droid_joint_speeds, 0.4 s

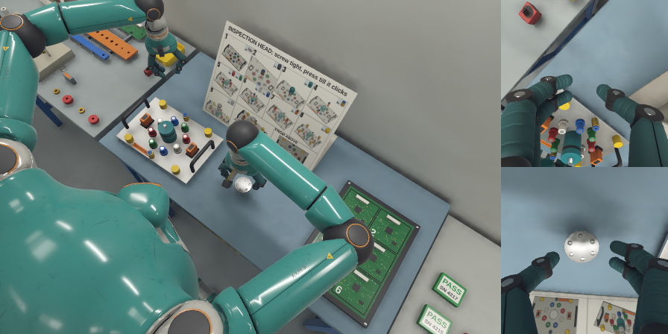R joints 79 41 -66 112 82 -94 -14, 377 -60 78, 0 0 -100, -16 99 0, 63, tips 0 -41 145, 12 40 146, -12 40 146. L joints 83 69 -76 80 -84 83 -17, 527 353 104, 1 0 -100, 70 -71 1, 30, tips 0 24 145, 12 -23 146, -12 -23 146. Torso joints 486. Base. Camera 99 -273 897, 36 24 -90, 60 -80 2

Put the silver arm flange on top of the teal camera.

[-0.02, 0.01, -0.01, 0.00, -0.01, 0.01, -0.03, 0.50, 0.000, 0.000, 0.000, 0.000, 0.000, 0.000, 0.000, 0.000, 0.000, 0.00, 0.00, 0.00, 0.00, 0.00, 0.00, 0.00, 0.76, 0.000, 0.000, 0.000, 0.000, 0.000, 0.000, 0.000, 0.000, 0.000, 0.000, 0.000, 0.000, 0.000]
